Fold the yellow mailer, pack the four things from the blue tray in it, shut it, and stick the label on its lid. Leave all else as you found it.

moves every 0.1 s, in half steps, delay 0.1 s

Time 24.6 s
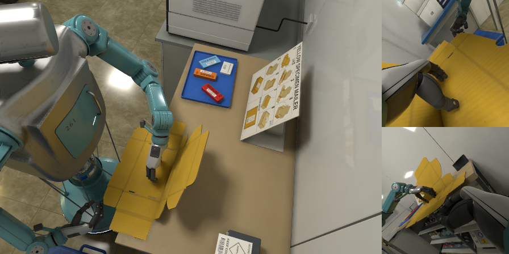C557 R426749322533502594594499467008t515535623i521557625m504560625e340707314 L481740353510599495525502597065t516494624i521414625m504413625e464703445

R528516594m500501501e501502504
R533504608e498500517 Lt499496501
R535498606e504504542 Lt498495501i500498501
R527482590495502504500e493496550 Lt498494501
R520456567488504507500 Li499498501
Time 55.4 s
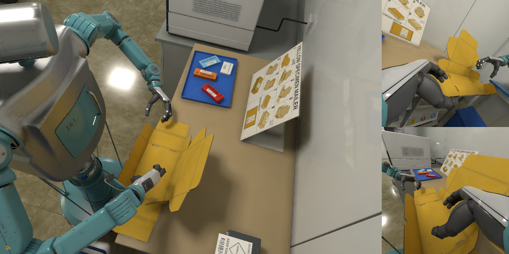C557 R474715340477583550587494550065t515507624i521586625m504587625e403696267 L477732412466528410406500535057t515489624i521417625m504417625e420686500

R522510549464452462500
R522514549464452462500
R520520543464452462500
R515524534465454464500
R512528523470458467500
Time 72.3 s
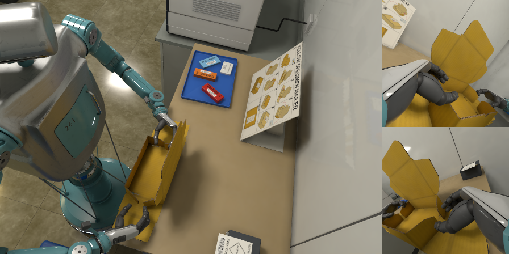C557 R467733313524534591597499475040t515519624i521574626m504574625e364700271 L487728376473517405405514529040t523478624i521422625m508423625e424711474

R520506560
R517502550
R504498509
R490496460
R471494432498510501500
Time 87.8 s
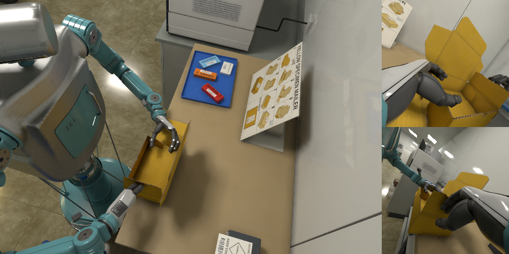C557 R465719322517584551557449565025t515527625i521567625m504568625e375694263 L485728372474518405406515529062t524488625i521412626m506411625e424712473

R521514522488460471500
R512512513492474483500
Ri500504501
hold
R503504500500502500500i499504501
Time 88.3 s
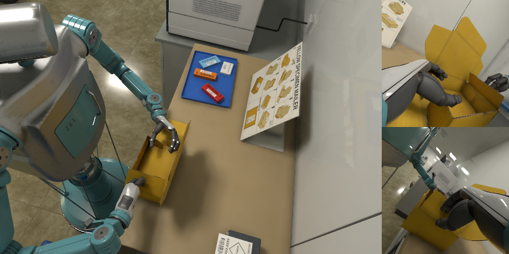C557 R468721326519585550531447579025t515527625i521565625m504568625e385699267 L485728372474519405406515529062t524488625i521412626m506411625e424712473

Ri499505501
hold
R502504503497500500500i500505501
R507516510488498497500i500505501
R509530516477494492500
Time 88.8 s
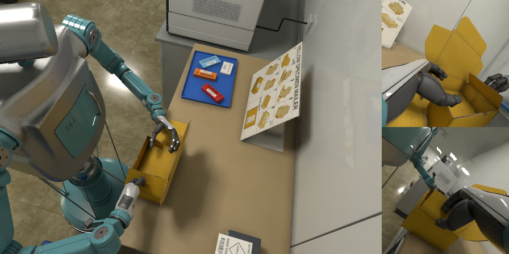C557 R468721326520585548530448580025t515527625i521567625m504568625e385700267 L485728372474519405406515529062t524488625i521412626m506411625e424712473

R506532515468498491500i500504501
R502528513465504494500
R502526509468506497500
R500530507467506500500i500498500
R499532506466504501500i500497499
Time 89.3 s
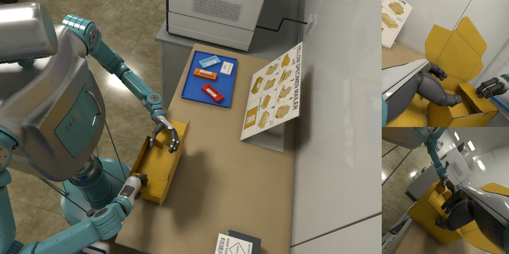C557 R469729329526594520527473592028t515526625i521571626m504568625e389699266 L485728372474519405406515529062t525488625i521412626m506411625e424712473

R499532506466502501500t500500499i500496499
R501532504466502501500
R501530504468502501500i501497499m500499500
R501520502478502501500
Ri501497500
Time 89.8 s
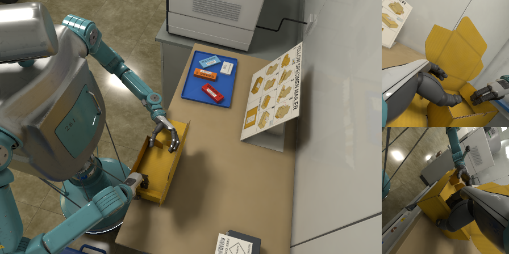C557 R469735329527596494528498596026t515526624i521568625m504567625e394700268 L485728373474519405406515529062t525488625i521412626m506411625e424712473

Rt500503500i500498500m500499500
Rt500508498i499496499m500497499
Rt501512497i499493498m500496498
Rt501508498i500495499m500497499
Rt501505500
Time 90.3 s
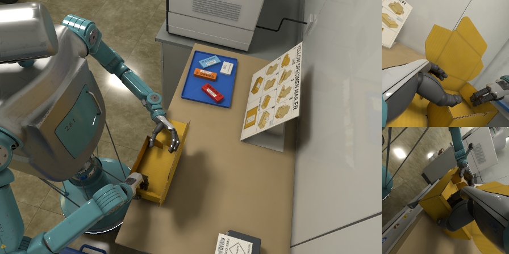C557 R469736329526596492529500596019t515530623i521565624m504564624e395701269 L485728372474519405406515529062t525488625i521412626m506411625e424712473

Rt500502500i500499500m500500501
Rt500501500 L503500500500500500500
hold
Rt500504500i500498500m500499500 L500504500
hold
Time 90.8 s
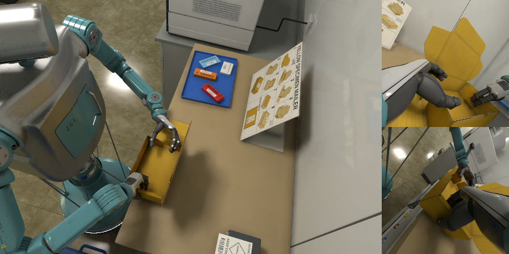C557 R469736329526596492529500596021t515528624i521565625m504565625e395701269 L486727373474520406406515529065t520492625i521412626m505411625e425711474

Rt500504499
Rt500505499i500497500m500498500
L500500500500500500500
Rm500498499
hold
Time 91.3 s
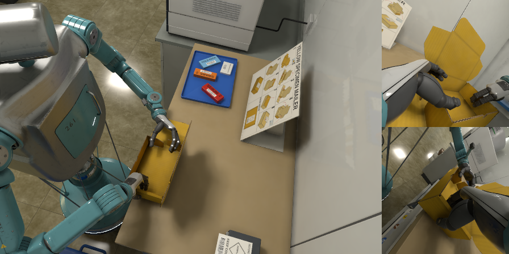C557 R469736329526596492529500596020t515529624i521564626m504564625e395701269 L486727373474520406406515530066t518492625i521412626m504411625e425711474

hold
L500500500500500500500
hold
hold
hold
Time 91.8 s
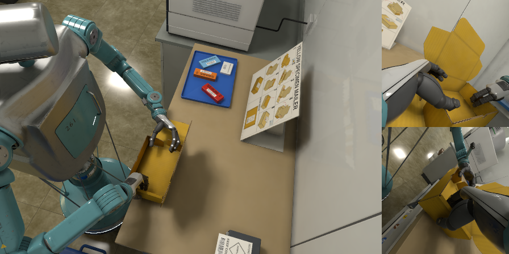C557 R469736329526596492529500596019t515529624i521564626m504563625e395701269 L486727373473520406406514530067t517493625i521412626m504411625e425711475

R499500498
R498500497t501512497i500493498m500497499
R498502494t502523492i499486495m500493498 Lt498503500i500498500m500499500
R498500494t504531486i499479491m500489495 Lt498504500m500498500
R498500497t504526488 Li500498500
R498500497t503522490i499482493m501489496
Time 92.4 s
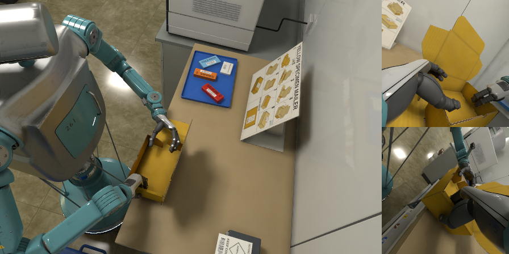C557 R468736328526596492529500596004t515540621i521559624m504559623e394700268 L486727373473520406406514530071t517496625i521410626m504410625e425711475

Lt498502499
Rt502516494i499487495m501492497
Rt502513495i499489496m500493497 Lt497501499
Rm500494497
Rt502514494i499490496 Lt497501500
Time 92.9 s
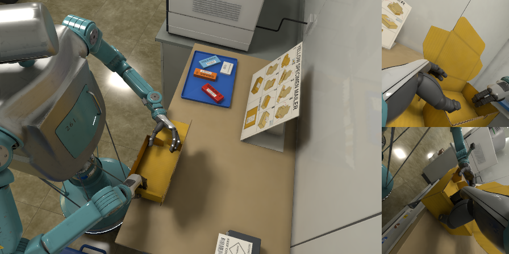C557 R468736327526596492529500596004t515539622i521558624m504558624e393700268 L486727373473520406406514530072t516497624i521410626m504410625e426711475

Rt502517494i500487496m500491497
Lt497502500
hold
R499502498 Lt497501500
R499506498
R499510498 L500502507494498502500t496500500
R500512500 L499496516494498505500
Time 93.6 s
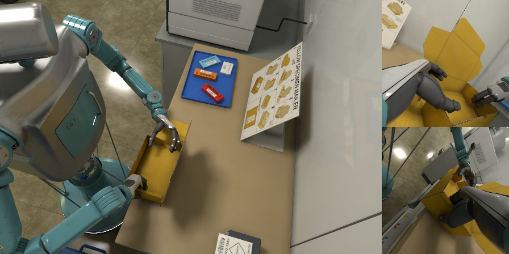C557 R468736327527596492529500596004t515538623i522557625m504557625e393700268 L486727373474519405405514529073t515498625i521410626m504410625e425711474

R500518500t503521491i498486493m501491495 L505472524
R500524500t503524489i498484492m501490494 L513450528
R499524498t504527487i498483492m501489495 L510460517498500501500t502500500
Rt504528486i499483492m501492497
R500522497
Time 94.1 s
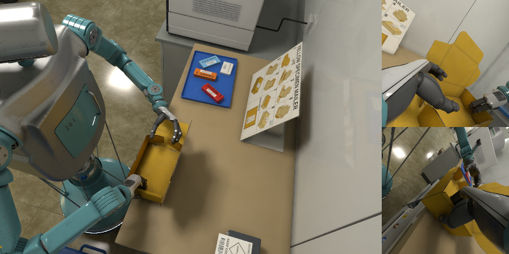C557 R468737328528596492529499596003t514539623i520556624m504557624e392700268 L487719378474517405405512529073t514498625i521410626m504410625e426707480

Lt502500500
hold
L503498498503502498500t501498500i500502500m500503500
L498486481524522482500t500493500i500507500m500509500
L491476464545544466500t500489500i500511500m500512500e623436528
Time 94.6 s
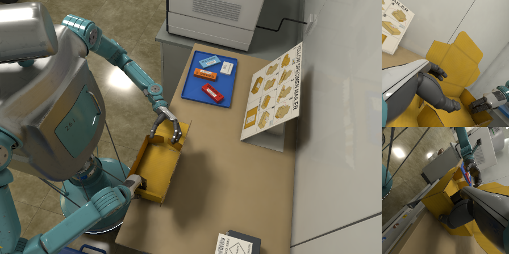C557 R468737328528596492529499596003t515539622i521556624m505557624e393700268 L486719377472520406406514531071t515497625i521411626m504411625e427707480

L491474454556554458500t500489500i500511500m500512500e629440499
R499522498500498503500 L488476444560556453500t500490500i500511500m500512500e621456462
L485476434548552441500t500490500i500512500m500512500
L481478422533550430500t500490500i500513500m500512500
L474480412524552425500t500490500i500513500m500512500
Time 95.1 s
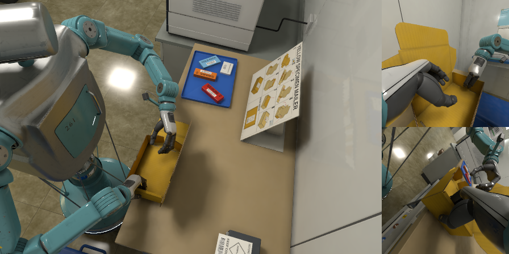C557 R468737328528596493528499596003t515539622i521556624m505557624e392700268 L481714362461578451448526581034t515480625i521430626m504431625e462694471

L472482406522554426500t500489500i500506500m500505500
L476492405514544439500t500489500i500506500m500505500
L483504408505532454500t500494498i500506498m500503499
L494522412496520468500t500499500i500503500m500502500
L505538416492514479500t500498499i500502499
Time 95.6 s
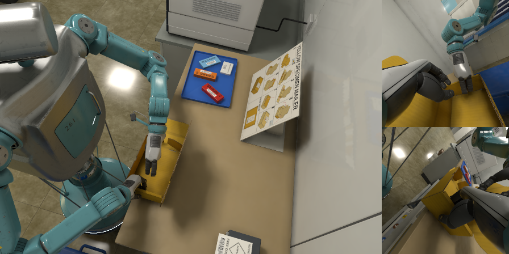C557 R468737328528596493528499596003t515539622i521556624m505557624e392700268 L477713340491595469494531595012t515468624i521441625m504440625e473693449

L509544438490510487500t501486496i499508497m500504498
L508544464491506492500t500499500i500499500m500501500
L505540486494502495500t500498500i500501500m500501500
L502534496t501492497i500505498m500503499
L501530502500500500500t500502500i500499500m500499500
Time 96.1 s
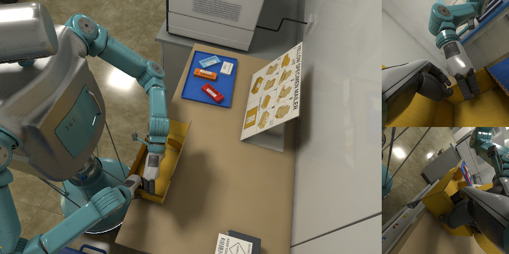C557 R468737328528596493528499596003t515539622i521556624m505557624e392700268 L479724328498593463504537593004t516462623i521444624m504442624e471697438

L501530502t499504501i500496501m500499501
L502534503t499507503
L502536503i500495502m500498503
Li500499501m500497504
hold
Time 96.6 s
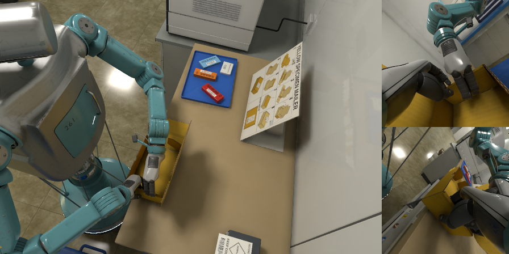C557 R468737327528596492528499596003t515539622i521557624m505557624e392700268 L479725327499592461505539592009t515466624i521440625m504442622e470698438

Lm500497505
Lm500497506
Lm500496506
Lm500495507
Lm500494507
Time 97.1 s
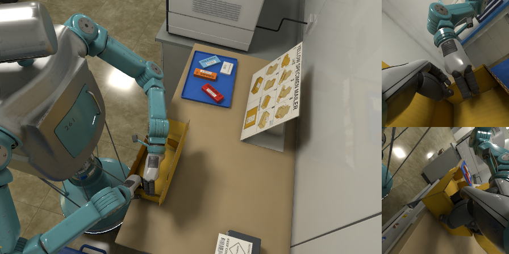C557 R468737327528596492528499596003t514539622i521557624m505558624e392700268 L479725328500592461505539592009t515466625i521440626m504443623e470698438

Lm500493507
hold
Lm499492506
hold
Lm499491505
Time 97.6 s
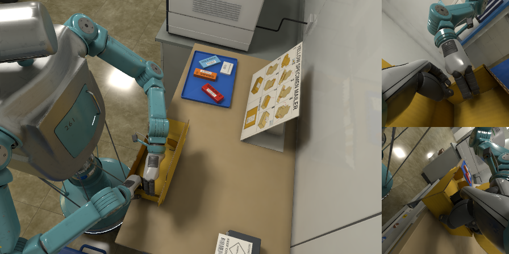C557 R468737327528596492529499596003t514539622i521557624m505558624e392700268 L479725328500592460505539592009t515466625i521440626m504443625e470698439

hold
Rt502514495i499491497m500495498 L502518503t500505500i500496500m499485505
R501518502t500501500i500499500m500499500 L502478506t500510500i500490500m500480504
R500514500t500499500i500501500m500501500 L497452520510492507500t500514500i500486500m500475503
R502506499t500499500i500502500m500502500 L489442546516480511500m500488498
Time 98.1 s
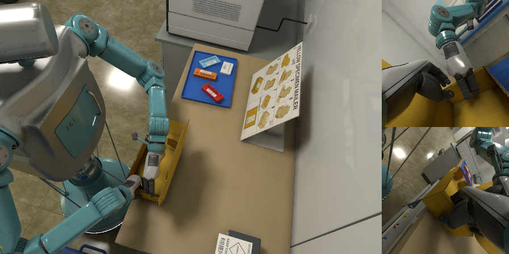C557 R468738327527596493528499596005t514537623i521558625m505558625e392700268 L478722329498593464503536593026t515472625i521434626m504427629e471697439

R500496500t500499500i500502500m500502500 L487458582521470514500m500501497
R500488500t500498500i500502500m500503500 L493474615525464516500m500507497
R500466500t501489500i500510500m500510500 L507488630520460527500m500506498
R500434500t501483501i500515500m500513500 L523500628508456541500
R501424504501506504500t501486501i500512500 L535512624501454552500
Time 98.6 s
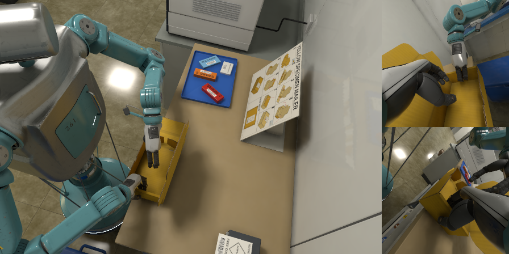C557 R468730327527596493528500596024t515528623i521568625m505568625e395698266 L478714359486596477464516592039t515480625i521426626m504425626e469693461

R506436511504518509500m499506500 L539518623498454554500
R513458530509534518500t500497501 L540526620488452554500
R521478554514548525500i500500501 L541536619472452553500e420458617
R524498572514558525500 L540546607458450551500
R520516577514564519500 L540554587449446548500
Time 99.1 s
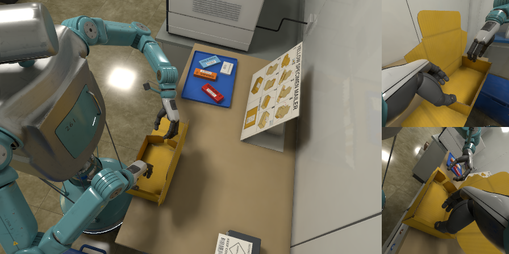C557 R471720336510599495554499584039t515520624i521574625m504574625e405700271 L486719387458578453427503569040t515480625i521426626m504426625e455686487

R516536561512556513500 L531562554446446541500
R514556529508536507500 L516566518446448531500
R515572506504518502500 L498560484457456520500
R515580496 L486544461474472512500
R512574496 L483524448486486505500
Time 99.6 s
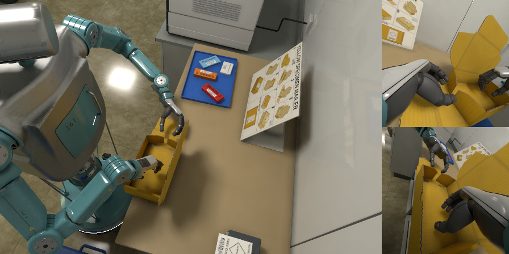C557 R475736346500600500581500559039t515520625i521574626m504574625e405710286 L491733391473533409404500528040t515480625i521426626m504426625e429700488

R506558498500500500500 L486510451
R502534499 L487502460
R498528497 L490502470
Rt501502500i500501500 L502500496
Rt501503500 L514496535
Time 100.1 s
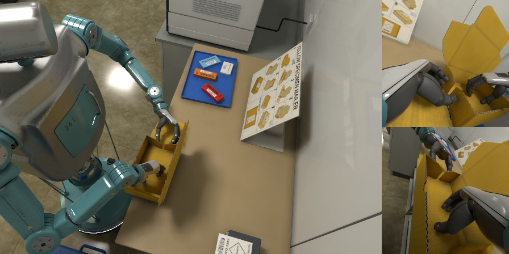C557 R476740346500600501581499559041t515517624i521573625m504574625e404711287 L489734383475531408403500526040t515480625i521426626m504426625e429703484

Ri500502500 L513494568500492500500
Rt501504500 L504492585500478500500
Ri500502500 L485492594498468501500
Rt501503500i500501500 L467492600498462501500
Rt501507500i500497500m500499500 L467494582500470500500
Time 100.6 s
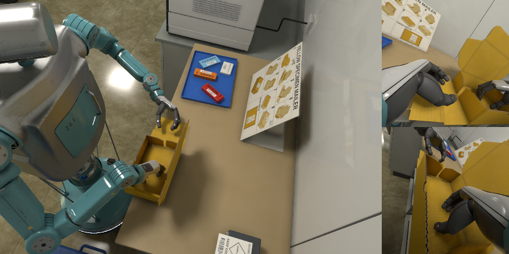C557 R476740346500600501581500559041t515518624i521573625m504574625e404711287 L488732403492530405400500509040t515480625i521426626m504426625e416699490

Rt501511499i500493500m500497500 L481498542500486500500
R498528497t501516497i500490498m500495499
Ri500491498
Rt501513498i499494499m500499500
Rt500507500i500503501m500502501 L494504515498494501500t500495500i500506500m500505500
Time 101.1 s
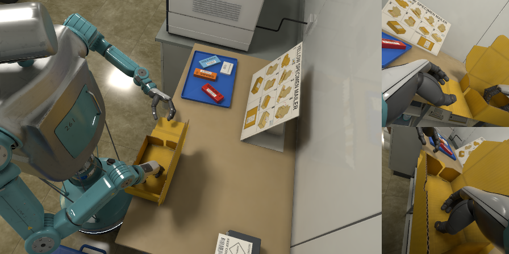C557 R476741346499600500581501559031t515521623i521565624m504570624e404711287 L484731411501530405400500499040t515480625i521426626m504426625e401696491

Rt500504500i500505501 L481508544496484501500
Rt500503500i500506501m500503501 L470514560494476499500t500495500i500506500m500505500
Rt500503500i500506501m500504501 L469520558494474499500t500496499i500503499m500502499e405506444
L475526544494474499500t501487497i500509498m500505499e424510439
Rt500502501i500506501 L486530528494474499500t500497499i500503499m500501499e441516432
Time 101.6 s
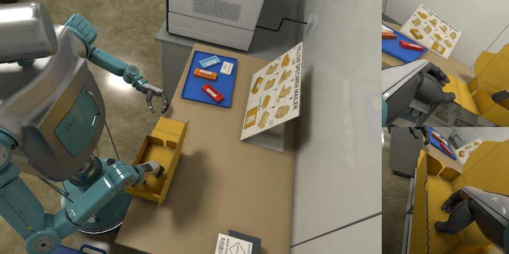C557 R476741346499600500581500559034t515519623i521567624m504570624e404711287 L478735423518527405402500481027t515474624i521433625m504431625e384697482

L494542515494478499500t501491498i500506499m500503499e466526431
Rt500502501 L500562503t499505502i500496501m500499501
L504562492
Ri500503501 L506542481
L502522466t500503500
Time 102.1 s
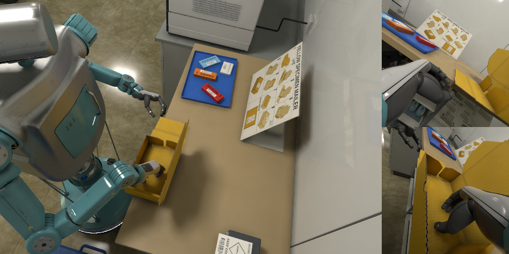C557 R476741346499600500581500559038t515518624i521570624m504572624e404711287 L477748424530523407405500469024t515472625i521434625m504432625e377705465

L498510451
L500484457503508500500
L509448478506524501500
Rt500502500 L514430492512538499500e562458626
L518430491517548490500e586454625
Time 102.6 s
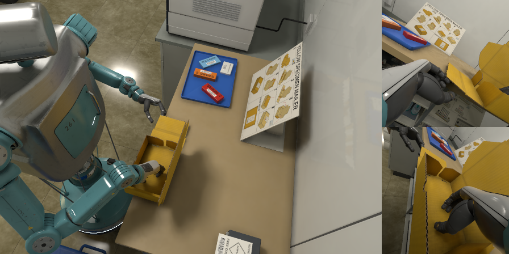C557 R476740346500600500581500559038t515519624i521570625m504572625e404711287 L477743417519527406402500480024t515474624i521433625m504436625e379704469

L519442486524554482500i500499500
L517450482529556478500
Rt500504500 L516456478530556473500i501498500
Ri500502500 L517458472529554468500
Rt500505500 L515458466527550462500i501498501
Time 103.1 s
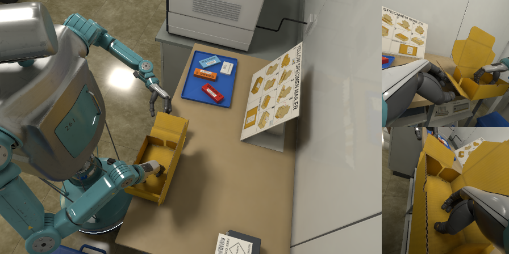C557 R476741346500600500581500559038t515518624i521570625m504572625e404711287 L480729412481550415407518531025t515474624i521433625m504433625e405693495

L514458459523548458500
Rt500506500i500501501m500500501 L514464452521546454500
Rt501508499i500500501m500499500 L515472446518546454500
Ri500499500 L511480442514546452500
Rt501507500i500501500 L508486437507544450500
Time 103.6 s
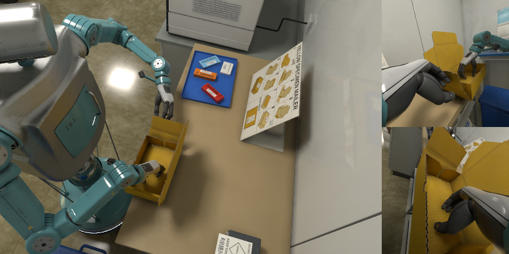C557 R476741346500600500581500559038t515518624i521570625m504572625e404711287 L483720401475575439443539572026t515474624i522433626m504433625e428690497

Rt500506500m500501500 L506492435503544450500
Rt500505500i500502500 L507496440498546451500
L508502447497548452500i499499500
L506512455495550456500
Rt501507500i500500501m500500501 L504524462501544462500i499498500
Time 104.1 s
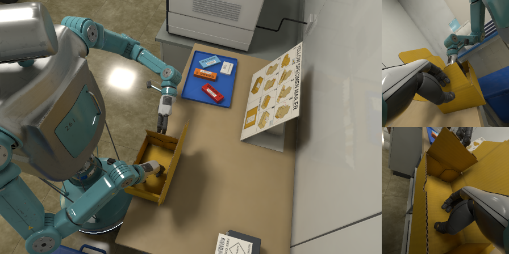C557 R476741346500600500581500559038t515519624i521571624m504572624e404711287 L484719386488585448500552585025t515474624i521434625m504433625e443699483

Rt501509499i500498500m500499500 L500536467512526466500
Rt501510499 L498542474524508469500i500496501
Rt501509499i500499500 L495538484528496471500
Rt500507500i500500501m500501501 L496532491532494473500
Rt500505500i500501500 L498532494534494475500
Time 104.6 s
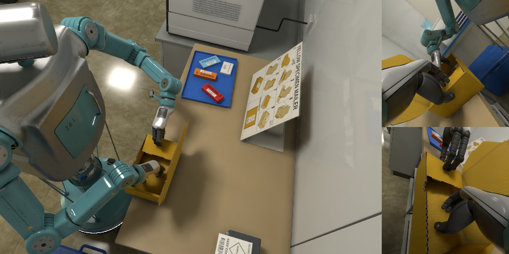C557 R476741346500600500581500559037t515519624i521570625m504572625e404711287 L484728380509594468528529592027t515474624i521431626m504432625e451701475

Rt500504500 L500536493533496478500i501501499
Ri500502500 L498540494534498479500
Rt500503500m500502500 L499532496528498484500i501502499
Ri500502501 L502516499514498492500i500502500m500502500
Rt500504500 Lt500499500i499500500
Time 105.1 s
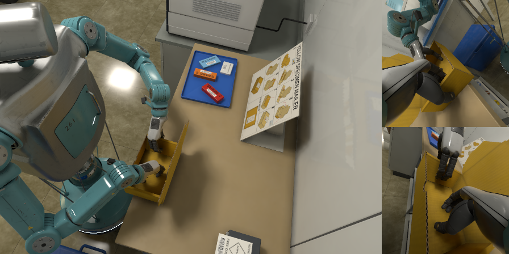C557 R476741346500600500581500559038t515519624i521571624m504572625e404711287 L484735379526596491528501596027t515474624i522431625m504432625e454702470

Rt500506500i500500501m500500501 Lt501494499i499503500m500503499
Rt501508500i500499500m500499500 Lt500500501i500502500m500500499
R498520497 Lt500497500i500499500m500501499
R498506497t500507500i500501500 L502502503t500495499i500503499m500503499
R499492498t500505500m500501500 L502502506t502482494i499512497m501507498
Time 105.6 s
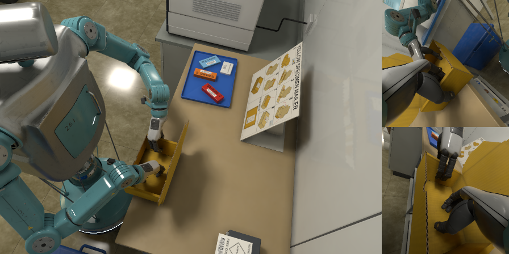C557 R476740346499600500581500559036t515521624i521572625m504572625e404711287 L484736380526596492528501596024t515471624i521431625m504432625e454702470

R499482498t500502500i500501500 L502502506t503471488i499521493m501512496
R497476500t500496500i500503500m500502500 L499500506t503471487i499520493m501512496
R498482501 Lt503471487i500520493m500512496
R501490502 L500500503
Lt503472488
